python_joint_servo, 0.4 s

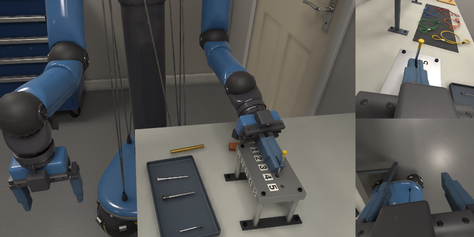R joints 8 24 83 0 -108 -8, 571 -283 78, 0 0 -100, 0 -100 0, 94. L joints -6 -3 102 -17 -29 17, 625 189 132, 94 4 -33, 4 -100 0, 2. Torso joints 672. Camera 1004 -116 595, -77 18 -61, 21 98 1
right.servo_j([0.137, 0.421, 1.456, 0.000, -1.877, -0.137])
right.gripper.move(0.094)
left.servo_j([-0.107, -0.057, 1.783, -0.293, -0.509, 0.305])
left.gripper.move(0.002)
torso.move(0.672)

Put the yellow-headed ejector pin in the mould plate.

right.servo_j([0.137, 0.420, 1.457, 0.000, -1.878, -0.137])
left.servo_j([-0.107, -0.058, 1.777, -0.299, -0.498, 0.312])
left.gripper.move(0.017)
